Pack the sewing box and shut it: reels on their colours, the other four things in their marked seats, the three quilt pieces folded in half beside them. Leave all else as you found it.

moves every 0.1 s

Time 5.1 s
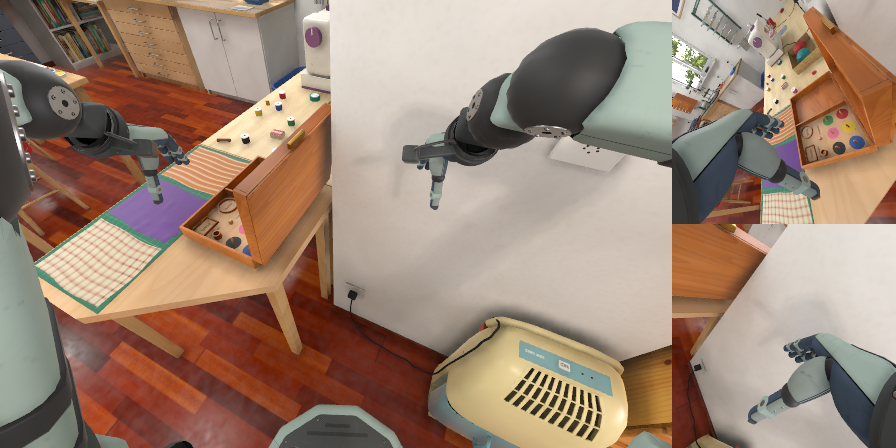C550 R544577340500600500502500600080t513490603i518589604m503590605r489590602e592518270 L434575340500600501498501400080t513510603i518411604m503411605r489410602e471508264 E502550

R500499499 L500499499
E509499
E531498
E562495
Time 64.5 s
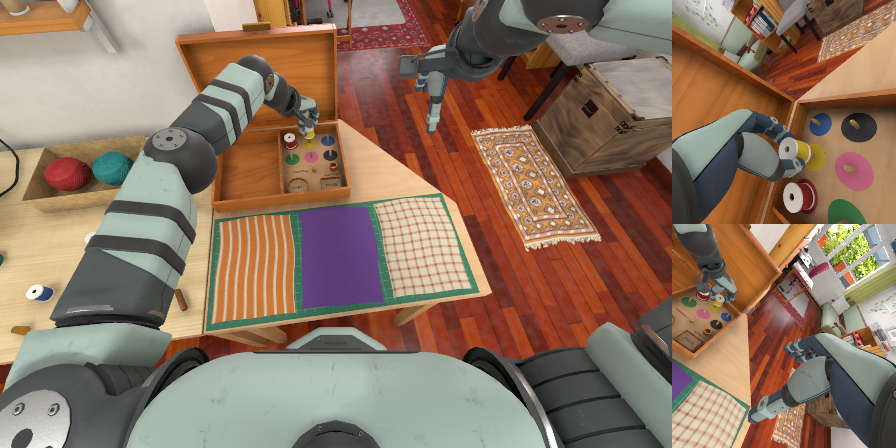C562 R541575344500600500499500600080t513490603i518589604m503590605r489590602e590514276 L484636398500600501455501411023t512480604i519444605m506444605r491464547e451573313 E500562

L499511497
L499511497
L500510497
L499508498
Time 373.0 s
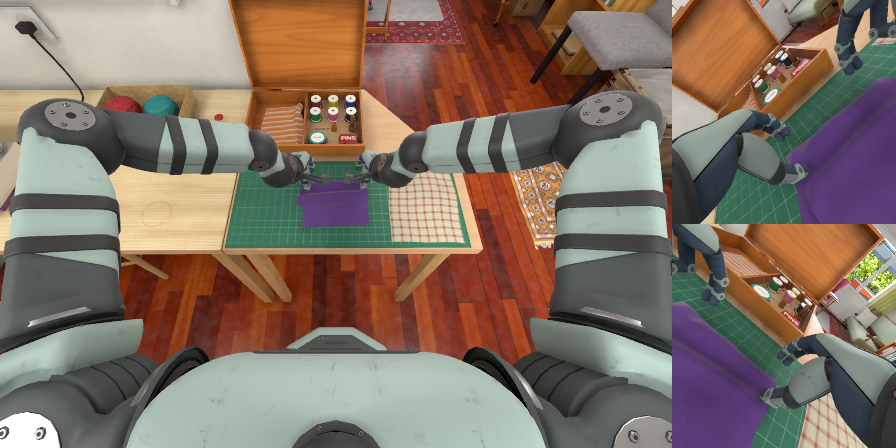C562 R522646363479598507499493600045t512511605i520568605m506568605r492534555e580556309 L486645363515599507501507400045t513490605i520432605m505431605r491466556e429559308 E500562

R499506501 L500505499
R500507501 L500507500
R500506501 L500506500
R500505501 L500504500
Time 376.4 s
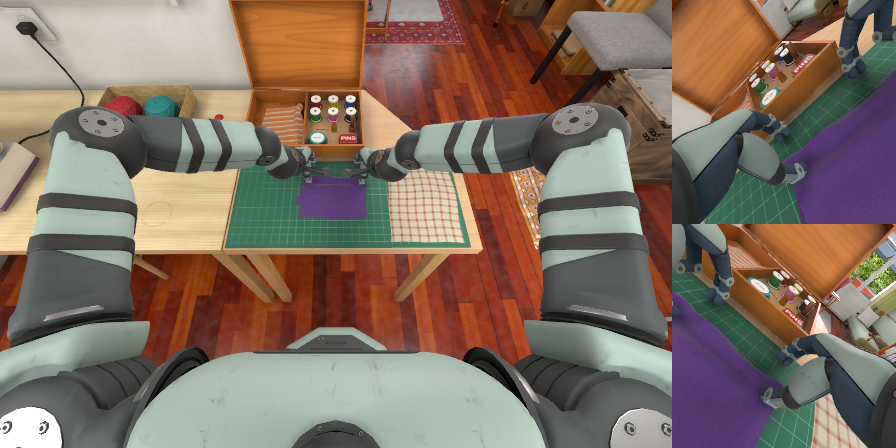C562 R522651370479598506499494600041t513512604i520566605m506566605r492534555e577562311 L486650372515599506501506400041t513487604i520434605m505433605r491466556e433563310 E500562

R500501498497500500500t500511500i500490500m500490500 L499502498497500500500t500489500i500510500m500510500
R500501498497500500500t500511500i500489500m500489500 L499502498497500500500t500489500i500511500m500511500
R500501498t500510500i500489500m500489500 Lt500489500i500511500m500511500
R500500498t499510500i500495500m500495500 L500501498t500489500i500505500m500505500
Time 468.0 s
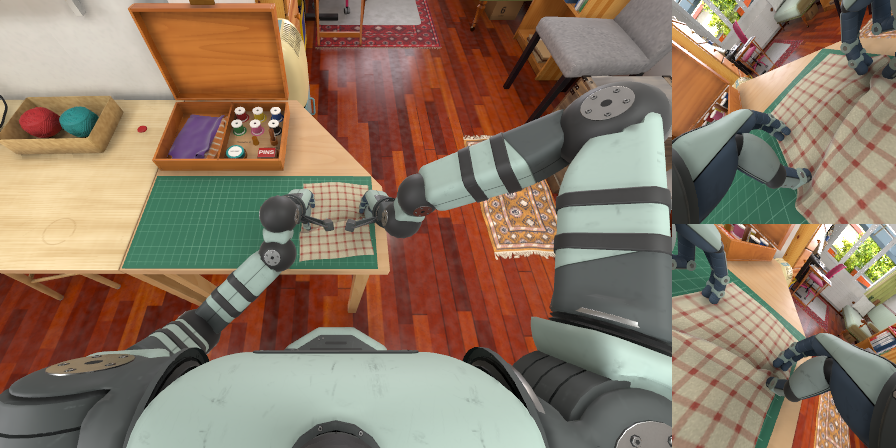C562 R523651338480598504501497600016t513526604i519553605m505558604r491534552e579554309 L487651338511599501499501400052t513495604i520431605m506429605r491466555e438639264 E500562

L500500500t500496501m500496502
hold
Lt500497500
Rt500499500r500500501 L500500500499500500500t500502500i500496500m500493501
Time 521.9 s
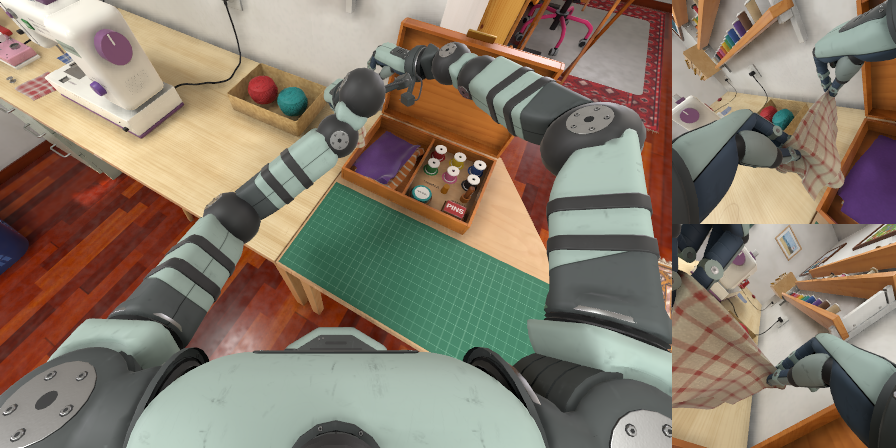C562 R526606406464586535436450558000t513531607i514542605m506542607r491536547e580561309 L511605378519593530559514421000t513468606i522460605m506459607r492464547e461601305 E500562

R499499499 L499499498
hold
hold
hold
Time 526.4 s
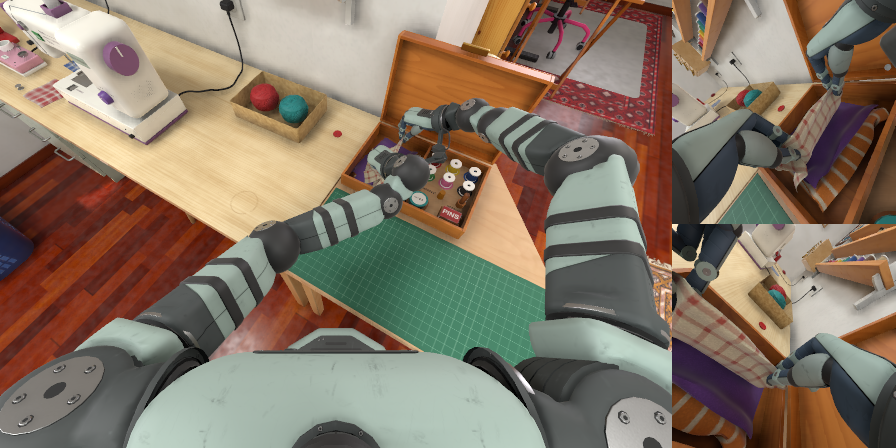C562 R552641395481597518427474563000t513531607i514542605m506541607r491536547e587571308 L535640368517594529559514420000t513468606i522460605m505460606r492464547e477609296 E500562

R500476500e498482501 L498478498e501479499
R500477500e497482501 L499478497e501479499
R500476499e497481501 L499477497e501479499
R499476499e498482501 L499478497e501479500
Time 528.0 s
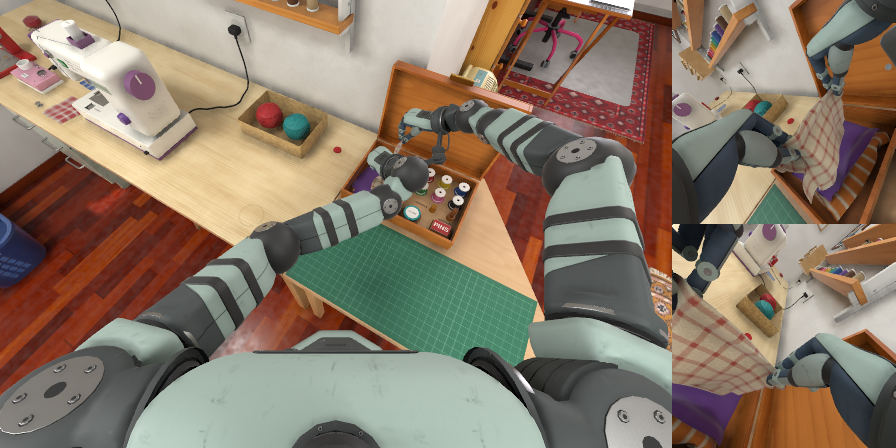C562 R552642395482597518427474563000t513531607i514542605m506541607r491536547e587572308 L535641368517594529559514420000t513468606i522460605m505460606r492464547e477610296 E500562

hold
hold
R498493493499501500500 L496495492500502500500
R497488486498503501500 L492490486500503501500
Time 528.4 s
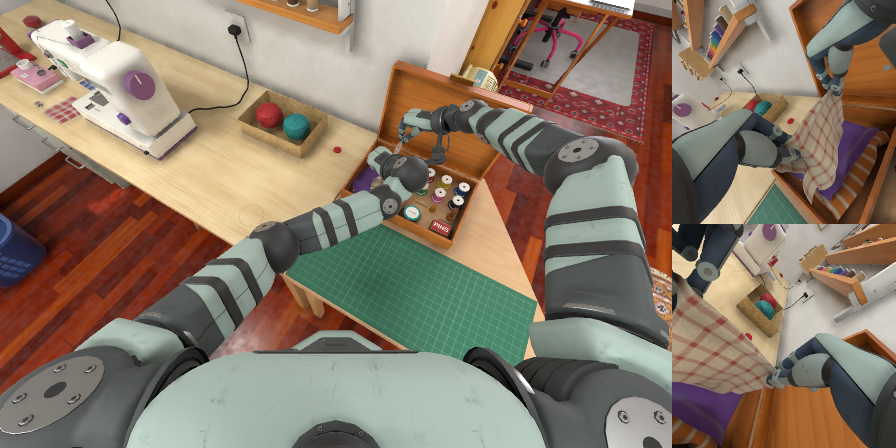C562 R552642394482597518427475564000t513531607i514542605m506541607r491536547e587570307 L535641367517594529558514420000t513468606i522460605m505460606r492464547e476610296 E500562

R496486479498505501500 L488488480500504501500
R495487472497505500500 L486489475500504501500
R495490466496506500500 L484493470499505501500
R495494463495507501500 L482496468499506501500
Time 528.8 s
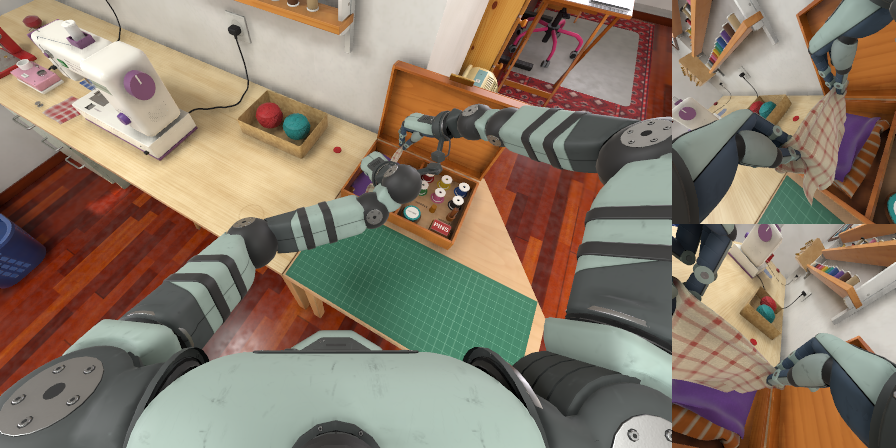C562 R550637383482597515433477570000t513531607i515542605m506541607r491536547e595559302 L530637357518594528553515416000t513468606i522460605m505460606r492464547e465611299 E500562

R494496462495507501500 L482498468499506502500
R493496463496507501500e517487484 L482497468500506502500
R494496462495508501500e517490484 L482497468500506501500
R494496461495508501500 L482498469499506501500
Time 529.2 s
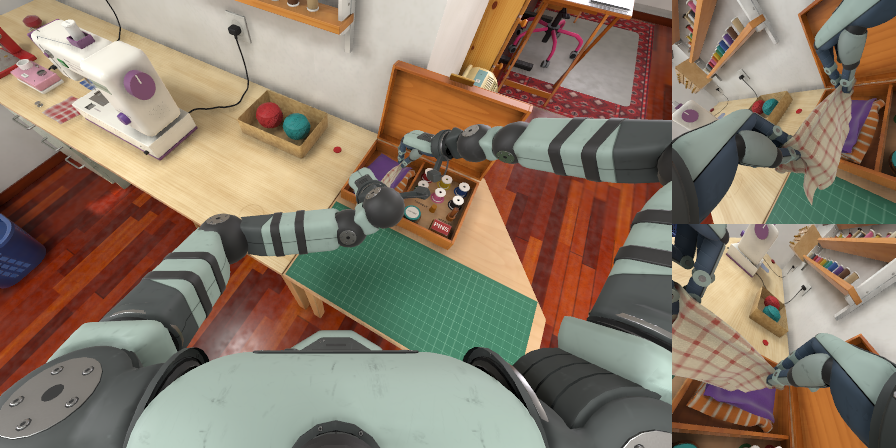C562 R548637369481598511440480577000t513531607i515542605m506541607r491536547e603552295 L524636346518595527546516413000t513468606i522460605m505460606r492464547e453611301 E500562

R493497461495507501500 L483499469499506502500
R493499461495507501500 L483500469500506502500
R493500462495507501500 L483501469500507502500
R493500461495507501500 L483502470499506502500
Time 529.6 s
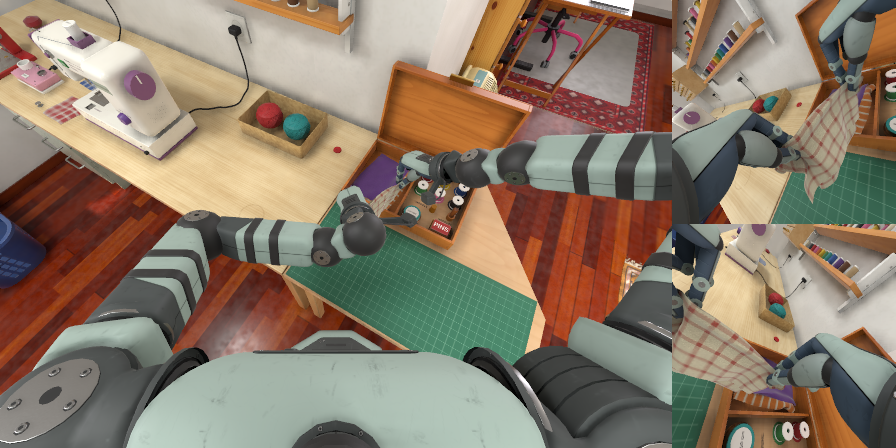C562 R544636352480598506449485585000t513531607i515542605m506541607r491536547e608549290 L518636334518595525538517409000t513468606i522460605m505460606r492464547e444609302 E500562

R493500461495508501500 L483501470499506501500e482492502
R493501460495508501500 L483501470500506501500e482491502
R493502460495507501500 L483503470500506502500e483493500
R492504460495507501500 L483505470499506502500e485494499
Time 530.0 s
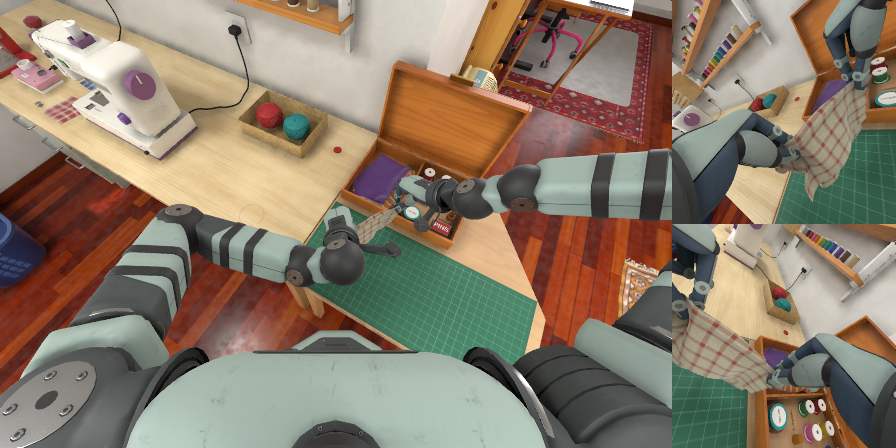C562 R541637334478598501460491591000t513531607i515542605m506541607r491536547e611548286 L511637320518596523528517406000t513468606i522460605m505460606r492464547e437606302 E500562

R492505461496507501500 L484506471499506502500e486494500
R493505463496507500500 L485506473500506501500
R494505467496506500500 L487505476500505501500
R495505473497505501500 L489505480499504501500
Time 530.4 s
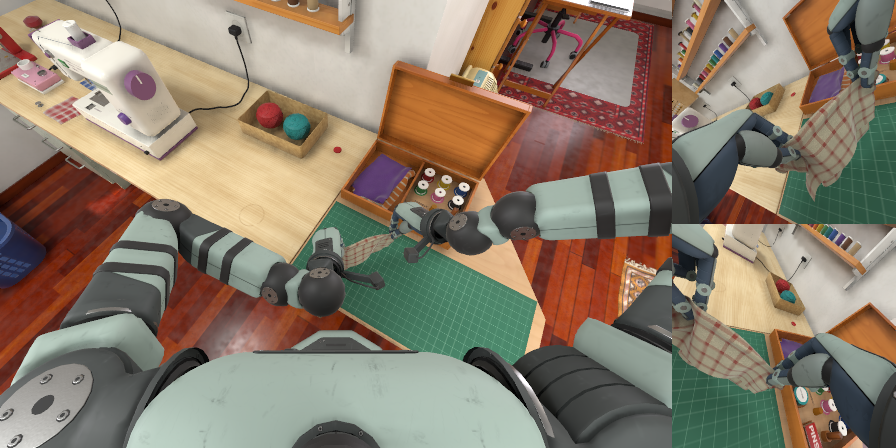C562 R537639319477597497469496595000t513531607i515542605m506541607r491536547e611548287 L505640309518596521520518404000t513468606i522460605m505460606r492464547e432602303 E500562

R496506479497503500500e500508504 L491506485499503501500
R498505485498502500500e500509503 L494506489500502501500
R500503492e502505500 L496503493
Re501502499
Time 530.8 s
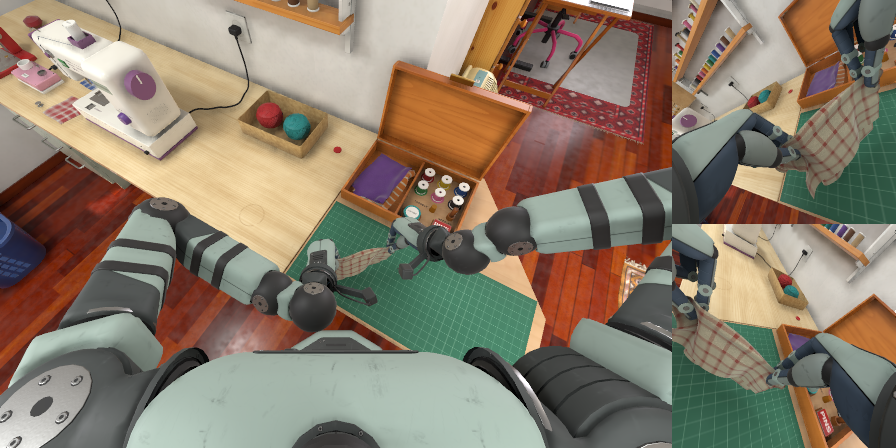C562 R536642312476597495473498596000t513531607i514542605m506541607r491536547e610551289 L503642304518596520517517403000t513468606i522460605m505460606r492464547e431601303 E500562

hold
L498500499
hold
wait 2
R501506499500501499500 L498508500
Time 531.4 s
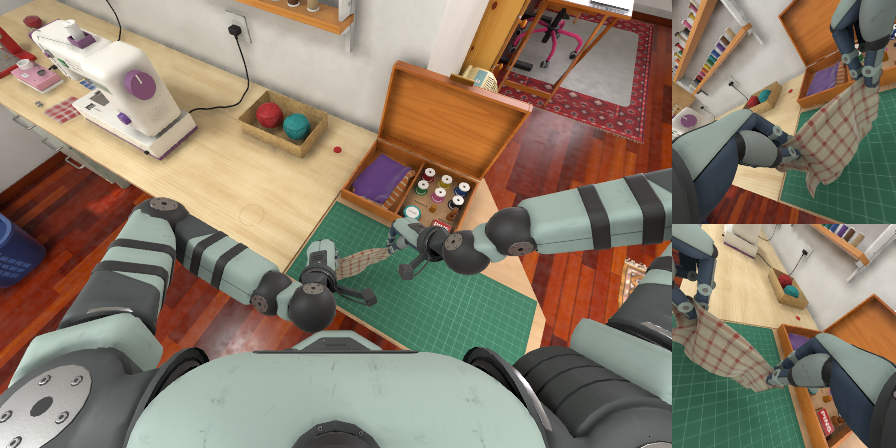C562 R536642312476597495473498596000t513531607i514542605m506541607r491536547e610551289 L503642304518596520517517403000t513468606i522460605m505460606r492464547e431601303 E500562

R501514499 L498515501500501501500
R501518501500501500500 L498519503
R501519504500502500500 L498520505500500501500
R499519510 L496522511499500501500
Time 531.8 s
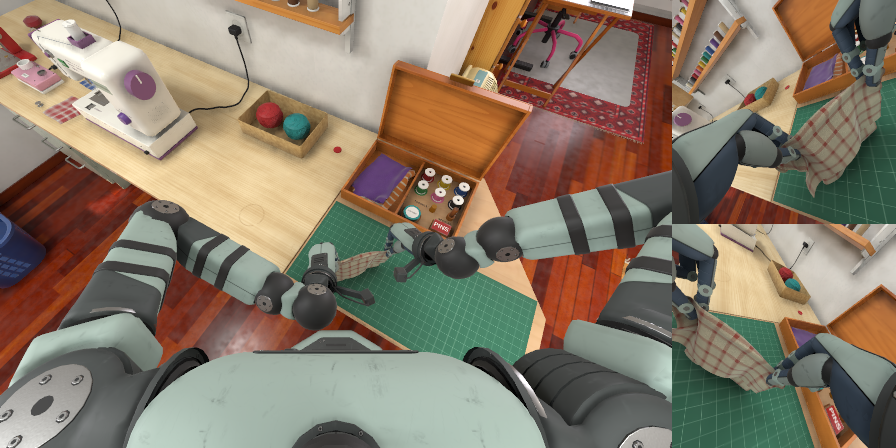C562 R536650313476597495475499597000t513531607i514542605m506541607r491536547e610558291 L503650306516597520516517403000t513468606i522460605m505460606r492464547e431602302 E500562

R497520518 L495523519498500500500
R495521523 L494523524497500499500
R495522525 L493523525496500499500
R495522525e488516512 L493523525496500499500
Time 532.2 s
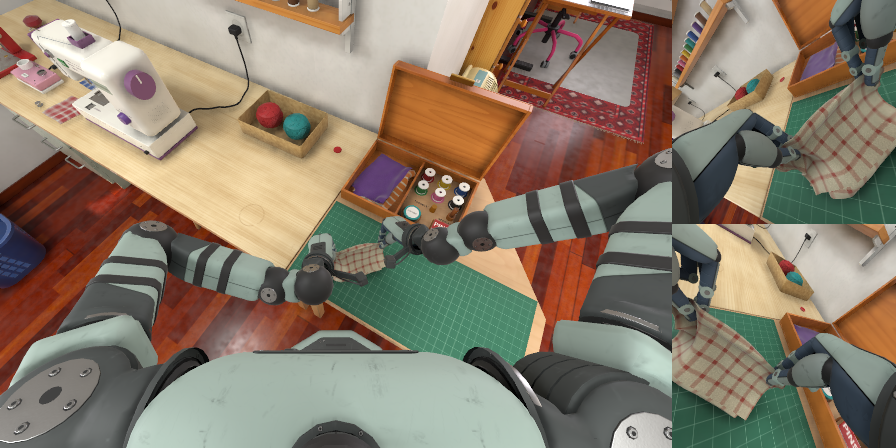C562 R534660323477597495475499597000t513531607i514542605m506541607r491536547e605563297 L501660316517598514517511402000t513468606i522460605m505460606r492464547e424609296 E500562

R495522524 L494522526496500499500
R495522524 L495520525497501499500
R495520523 L494519524497501499500
R496515519 L493514521498500499500
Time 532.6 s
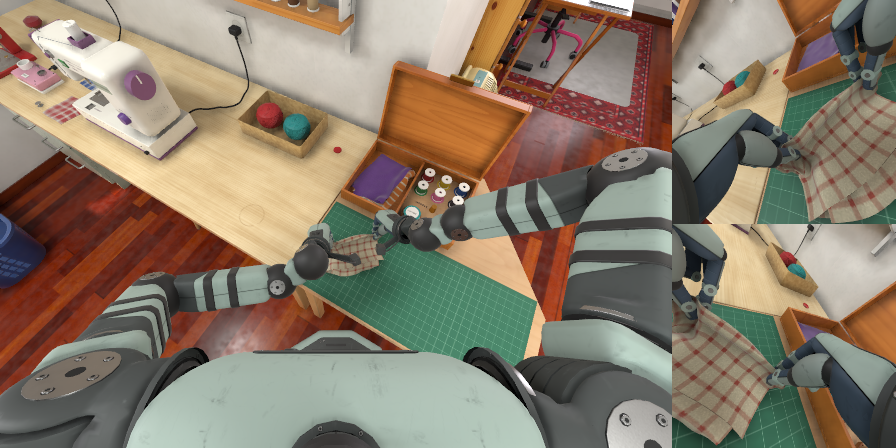C562 R532669334477597495475499597000t513531607i514542605m506541607r491536547e598570302 L499669327518598508516505401000t513468606i522460605m505460606r492464547e423626278 E500562

R497510514 L494509515
R498507509 L496505511500500500500
R499505506 L497503507499500500500
R500502503 L498501503
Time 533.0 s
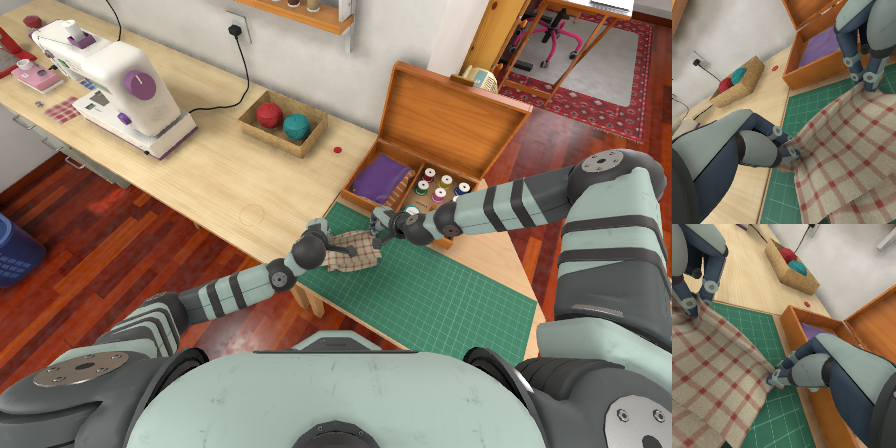C562 R531672338476597495475499597000t513531607i514542605m506541607r491536547e595573304 L498671331518598506516503401000t513468606i522460605m505460606r492464547e425632270 E500562

hold
L499500500
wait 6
R501500500t501524492i502489496m499492495r500500501 L498502500t501482493i496506497m500508495r500500501
R500501501t500509497i504497499m500503498r500499504 L498504501t500494497i498498500m501497498r500501504
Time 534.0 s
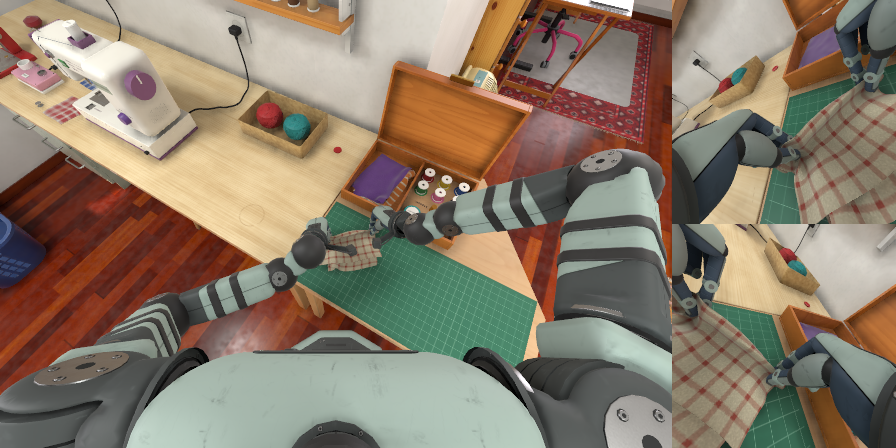C562 R531673338476597495475498597000t514531607i515542605m506541607r491536547e595573304 L498671331518598506516503401000t513467606i522460605m505459606r492464547e425632270 E500562

R500501501t499495498i504509500m500512499r500500506 L498505502t499507499i499487501m500485500r500502508
R500500502t498490498i502514501m500515500r500498507 L499504503t499511499i499485500m499483499
R499499502t498488498i502517500m499514500 L500502503t499513500i500483499m499486500
R499498502t499492499i501510499m499507499 L500501502t500508500i499490500m500494500r500500502
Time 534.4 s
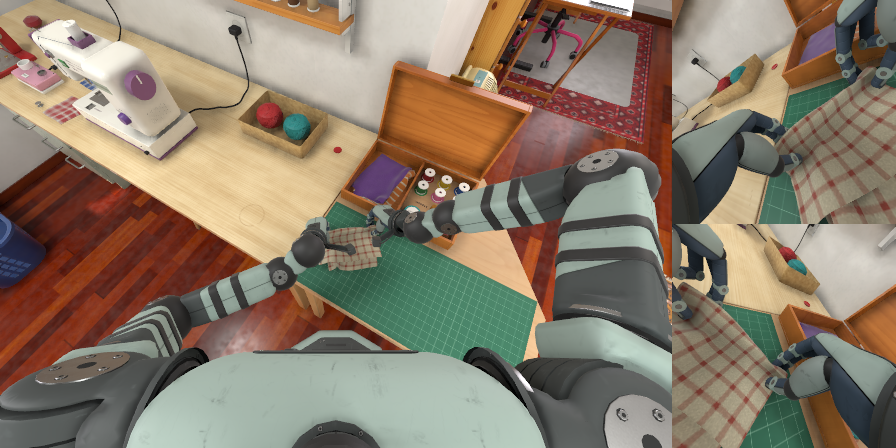C562 R531673339477597495475499597019t513524605i519555606m506555606r491534554e594573305 L497673333518598506516503401019t513476605i521446605m505443605r492466554e426633269 E500562

R499499502i501503499m499502499 L499500502t500503500i499496500m500499500
R499499501 L499499502
hold
hold
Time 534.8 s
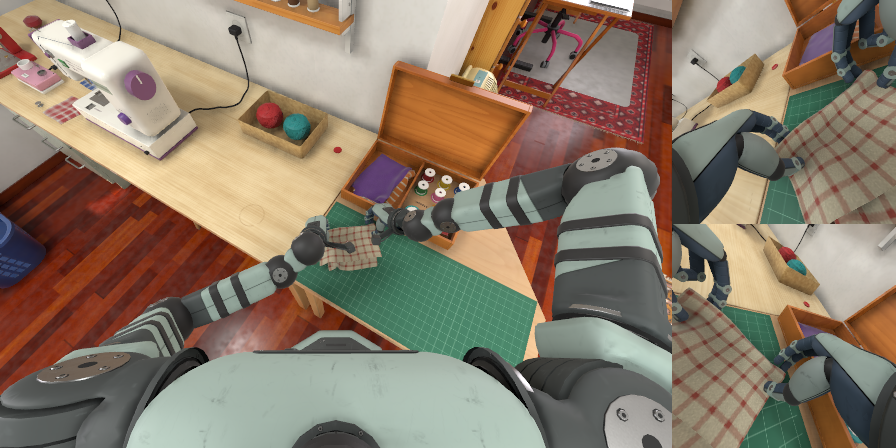C562 R531673340477597495475499597024t512520604i520558605m505558605r491534555e594573305 L497673334518598506516503401024t513479605i520442605m505442605r492466555e427634268 E500562

Rt500501500
hold
R500498499 L500498499
R500493499 L500493499
R500486499 L500487499
R499479496 L500480497
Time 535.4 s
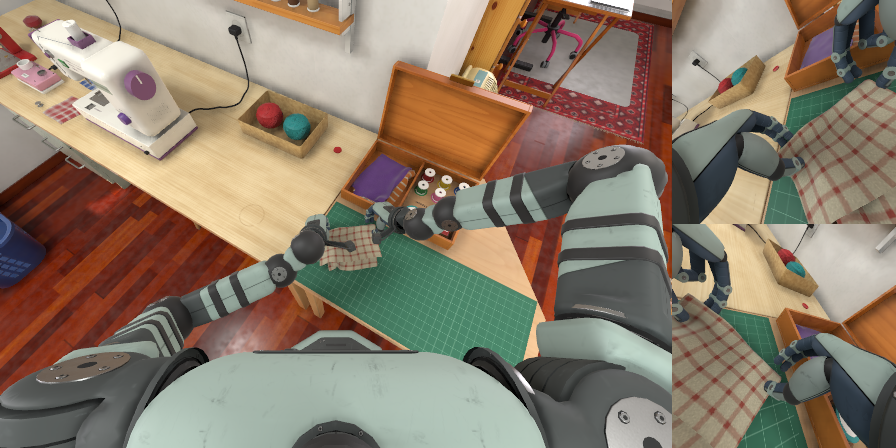C562 R531671340476597495475499597024t512521604i520558605m505558605r491534555e595571304 L497671333518598506516503401024t513479605i520442605m505442605r492466555e427633269 E500562

R499476491501499500500 L501476494501500500500
R499482481504498502500e514496491 L504481484503500501500
R499492471507498503500e519509488 L506489475506500502500
R499499466508498504500e518518488 L505498470507499503500e487452552
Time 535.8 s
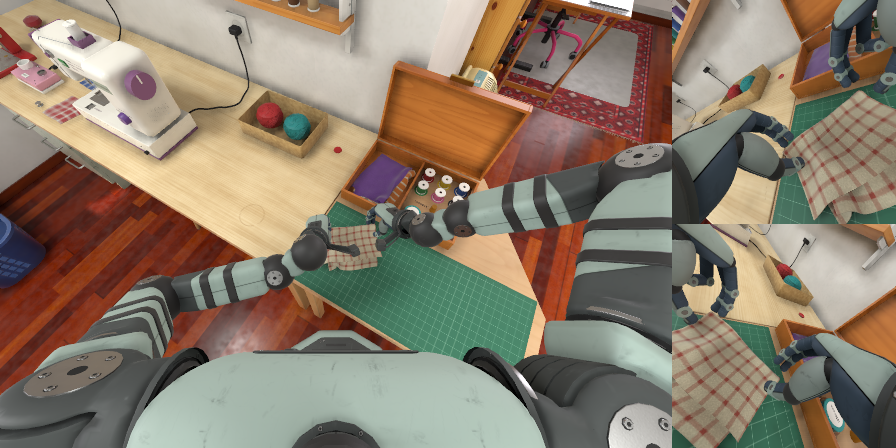C562 R530663333474597500473493596024t512521604i520558605m505558605r491534555e601569301 L499663328517598511516509402024t513479605i520442605m505442605r492466555e422624281 E500562

R498502467508497504500e516523488 L503503469507499503500e502455546
R500508473505498502500e511524491 L502509474e511471531
R501514480 L502514481501500500500e512488515
R501514486 L502514486e509498506
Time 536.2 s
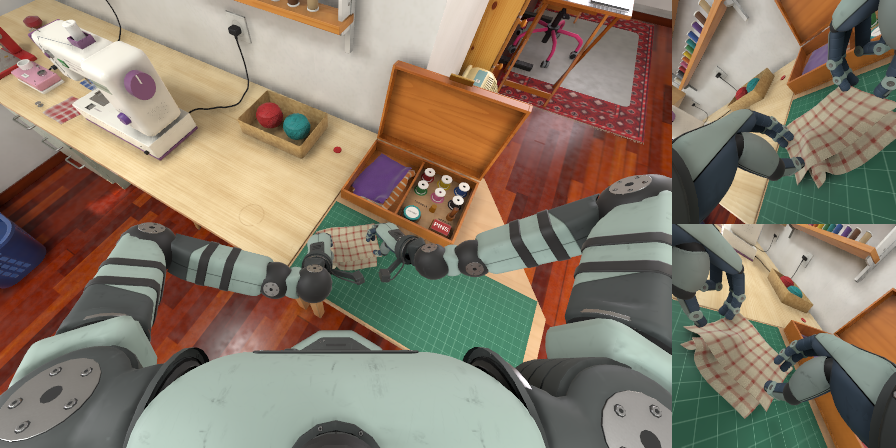C562 R530666322471596507471485594024t512521604i520558605m505558605r491534555e605578297 L500666318514597519517516403024t513479605i520442605m505442605r492466555e424609296 E500562

R500512491 L501511491500500500500e507501502
R500507495 L500507495e503502500
Le501502499
hold
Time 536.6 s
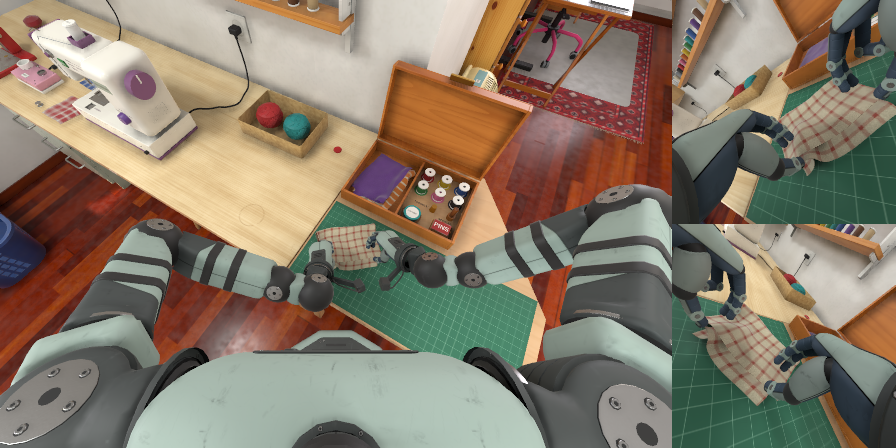C562 R531669319471596507471485594024t512521604i520558605m505558605r491534555e605581296 L500669316514597519517516403024t513479605i520442605m505442605r492466555e426609297 E500562

hold
R499502500 L502502496
R499504500501500501500 L505504493
R499506500 L506505494
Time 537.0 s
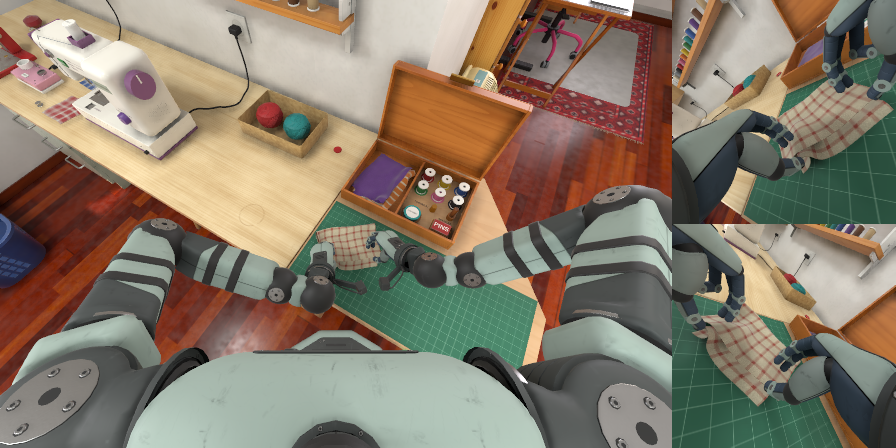C562 R530670320471595507471484594024t512521604i520558605m505558605r491534555e605582296 L502670315514597519517516403024t513479605i520442605m505442605r492466555e428609297 E500562

R499506500 L504506497499500500500
R499506500 L501507500
R498507500 L498507502
R498507499 L498506504
